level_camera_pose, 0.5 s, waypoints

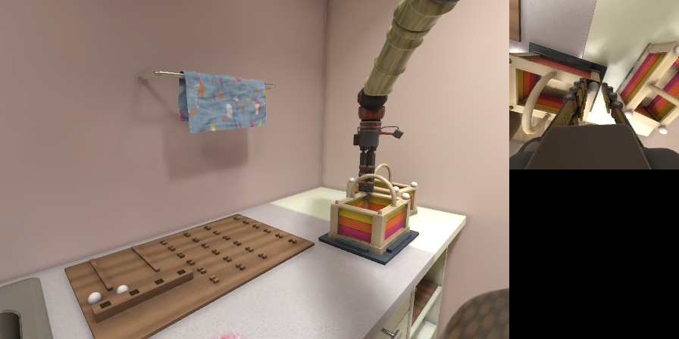R 366 210 854, 0 100 -1, 46 1 89, 32. Base. Camera 351, 0 18 98, 100 1 0
R592553464500600499546501589032 B500500500

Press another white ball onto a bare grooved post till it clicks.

R583535458500600500549500587034
